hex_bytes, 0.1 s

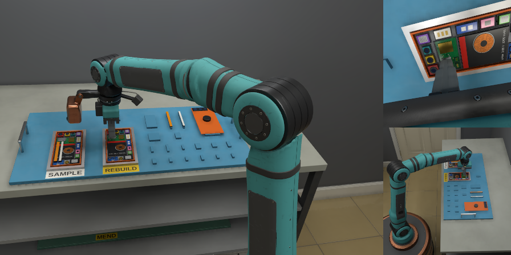R -205 678 950, 0 100 0, 21 0 -98, 0. Camera 710, 4 55 83, 100 -8 0

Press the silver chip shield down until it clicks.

8037F6808800800800FFF
